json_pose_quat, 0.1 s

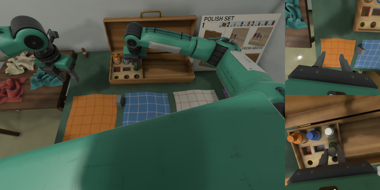R 603 -108 873, 18 -4 -98, -22 -98 0, 26. L 492 204 980, 0 1 -100, -34 -94 -1, 48. Base. Head -15 62. Camera 118 -16 1409, 45 -12 -89, -26 -97 0
{"right": {"position": [0.603, -0.108, 0.873], "rotation": [0.011, 0.990, -0.108, 0.090], "gripper": 0.026}, "left": {"position": [0.492, 0.204, 0.980], "rotation": [0.004, -0.985, 0.173, 0.000], "gripper": 0.048}, "base": [0.000, 0.000, 0.000], "head": [-0.263, 1.083]}

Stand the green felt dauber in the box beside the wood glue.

{"right": {"position": [0.603, -0.109, 0.867], "rotation": [0.012, 0.990, -0.108, 0.089], "gripper": 0.016}, "left": {"position": [0.492, 0.204, 0.981]}}
